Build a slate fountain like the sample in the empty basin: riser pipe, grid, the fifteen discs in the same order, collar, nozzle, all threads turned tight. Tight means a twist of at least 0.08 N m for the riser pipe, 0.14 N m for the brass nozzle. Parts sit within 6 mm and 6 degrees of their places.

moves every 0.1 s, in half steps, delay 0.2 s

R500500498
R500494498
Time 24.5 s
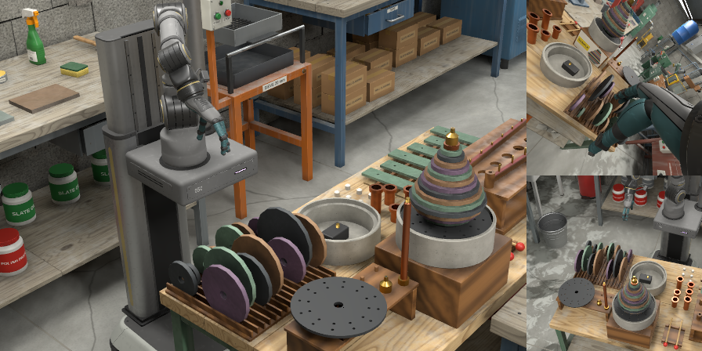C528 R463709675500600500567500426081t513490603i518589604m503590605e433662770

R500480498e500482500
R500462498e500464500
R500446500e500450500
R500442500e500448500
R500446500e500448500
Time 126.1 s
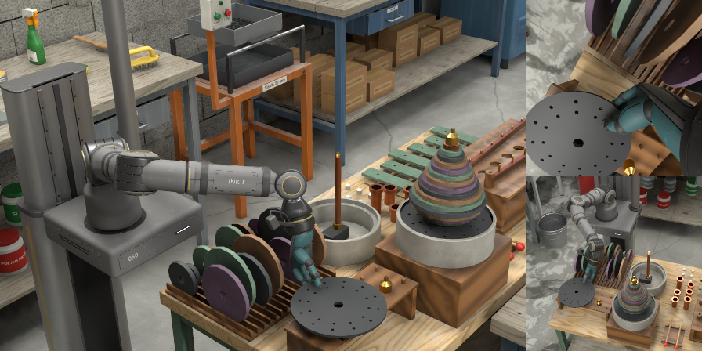C528 R518748582545550426473586543011t513528605i518552605m503550605e429694611

Rt500502499i500499499m500499499
Rt501510496i499494498m500497498
Rt502519492i499490496m501495497
Rt502523489i499486494m501492496
Rt502521490
R498498500500500500500m500492496
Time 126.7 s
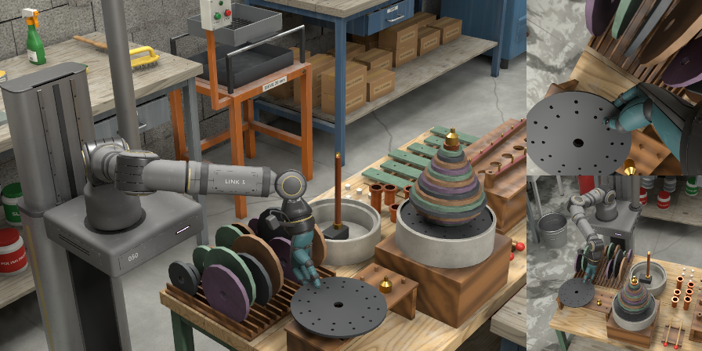C528 R518748582545550426473586542003t513532604i517548605m504548605e429694611

R498486500494500495500t502520491
R498470500487500491500
R498452500477500486500
R500442502470500483500e477464506
R500434502466500478500e475460507
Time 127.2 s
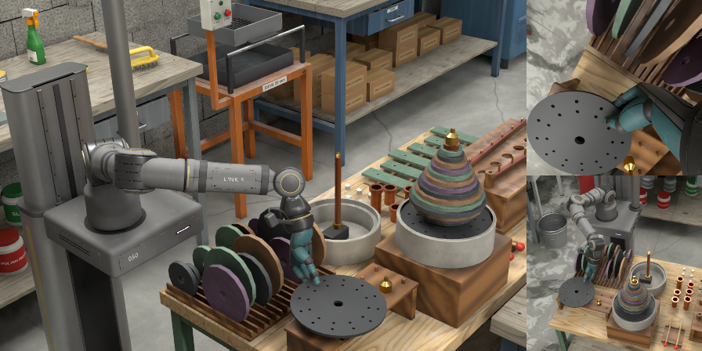C528 R518746582547546425475589539002t513533604i517547604m504547605e427692611

R498430502464500476500e475460509
R498426502462500476500i500491496e476456514
R498424504462500476500t503522490m500495498e480456518
R502424522462500476500e488458523
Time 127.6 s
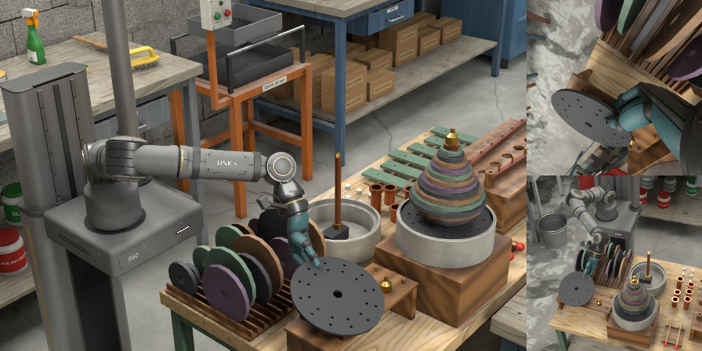C528 R518734582551525418487597521001t512532604i517545603m504546604e423685612

R503430549466500478500e497460526
R505444583475500485500e511466529
R509462611485500490500e525472533
R509474626492498495500e535478536
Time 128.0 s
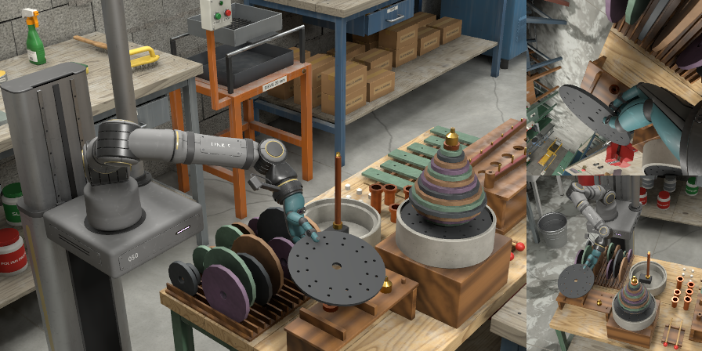C528 R518721586553499415500600499001t513531604i518545603m503545604e421678616

R510480632e542482537
R508480632496498498500e548486539
R508480632e552490544
R508482632496500498500e555494550
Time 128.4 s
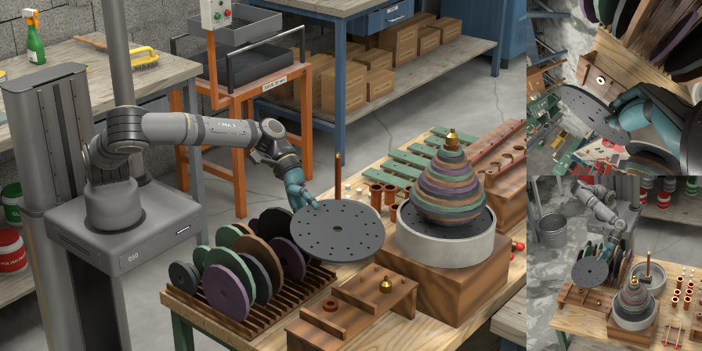C528 R520715607553492416505600493001t513531604i518545603m503545604e426674622

R508482632e557498554
R508480632496498498500e558500560
R508480632496498498500e558502564
R508480632494498497500e559506570
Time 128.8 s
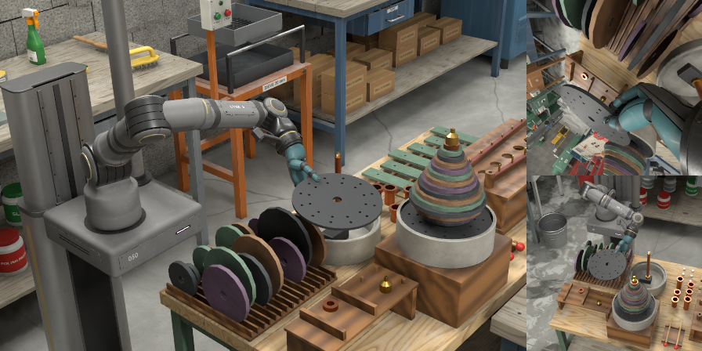C528 R522712630553490416506599491001t513531604i518545603m503545604e435672630

R508482632494498495500t502523489i498492497
R508482632494496495500e545498593
R508482632494496495500e533492608
R507482627494496495500e524492613
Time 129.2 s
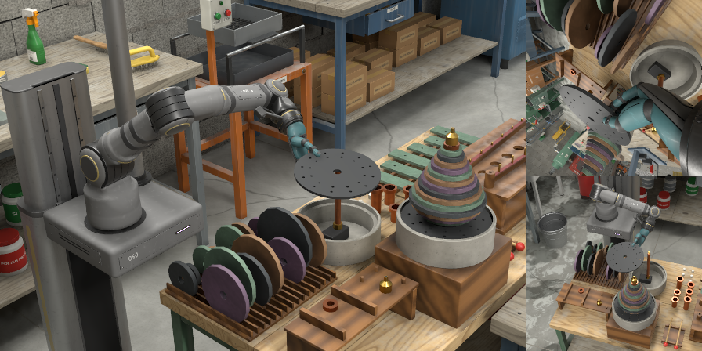C528 R523709654554487417507599489001t513532604i518545603m503545604e446673642

R506486617494496495500e519500605
R503502585e514504578
R501516548496498498500e507504551
R500520518e503502526
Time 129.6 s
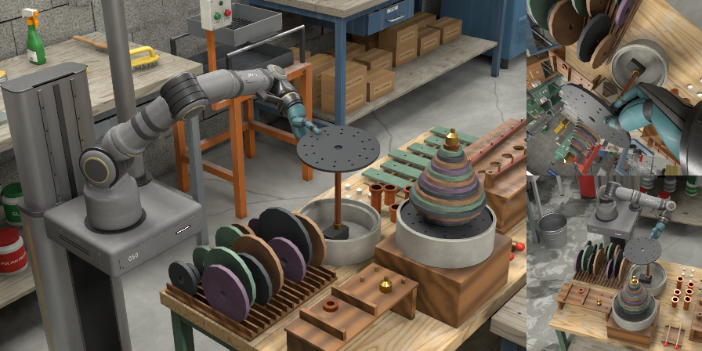C528 R525706676555483419510599486001t513532604i516545604m503545603e451672660

hold
Rt501523489m501497499
hold
hold
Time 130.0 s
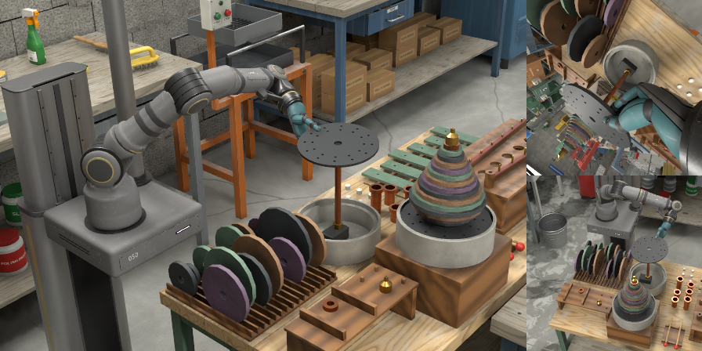C528 R525709683556481419511598484001t513532604i516545604m503545603e452673667

hold
hold
hold
hold
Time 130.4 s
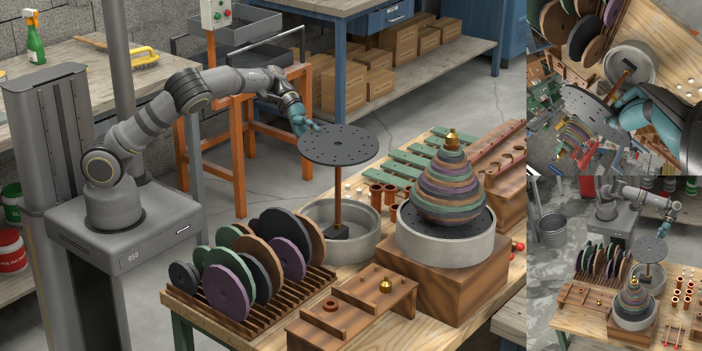C528 R525709683556481419510598484001t513532604i516545604m504546604e452673667

R498498496
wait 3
R500512498498500498500
R500526498496500498500
R500534498
R500532498
